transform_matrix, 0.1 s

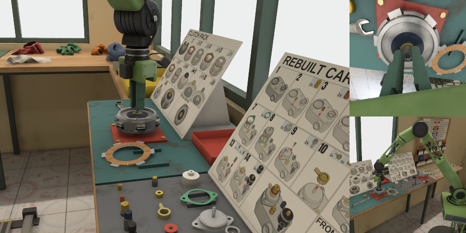R 808 80 879, 0 0 -100, -24 -97 0, 16. Base. Camera 185 -480 1154, 77 54 -33, 58 -81 4
matrix: 0.971 -0.240 -0.003 0.808 -0.240 -0.971 -0.002 0.080 -0.003 0.003 -1.000 0.879; gripper: 0.016
base: 0.000 0.000 0.000

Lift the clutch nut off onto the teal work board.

matrix: 0.969 -0.249 -0.002 0.808 -0.249 -0.969 -0.002 0.080 -0.002 0.003 -1.000 0.890; gripper: 0.000
